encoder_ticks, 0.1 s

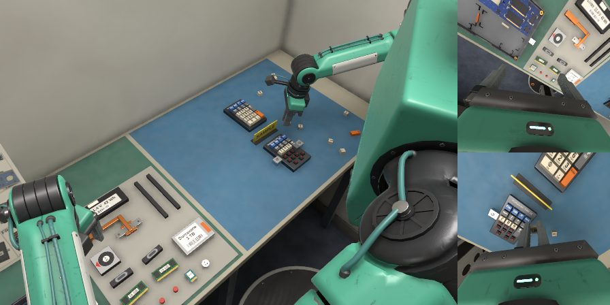R joints -25 60 -11 118 45 -68 9, 332 -421 92, 8 3 -100, 38 -92 0, 15. L joints 46 50 -52 103 64 -97 42, 560 309 257, 0 0 -100, 0 -100 0, 110. Torso joints 871. Base. Camera 214 486 943, 21 -62 -76, -92 -39 6
1768,2732,1921,3390,2562,1271,2146,15,2567,2612,1457,3218,2775,944,2529,110,871,0,0,2048

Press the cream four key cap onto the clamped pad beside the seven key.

1828,2727,1797,3438,2518,1260,1987,0,2567,2612,1457,3218,2775,944,2529,110,871,0,0,2048
